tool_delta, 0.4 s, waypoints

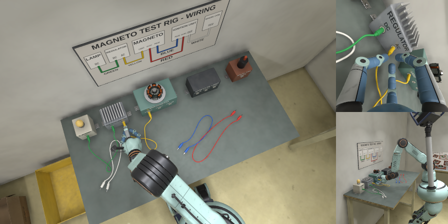R -193 1120 278, -34 47 82, 71 -44 55, 18, tips 0 -17 146, 15 8 146, -14 8 145. Base. Camera 2003, 1 95 32, 100 -1 0

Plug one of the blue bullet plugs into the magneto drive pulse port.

R474551457541519476505t500498500i502502500m498502501 B500500500
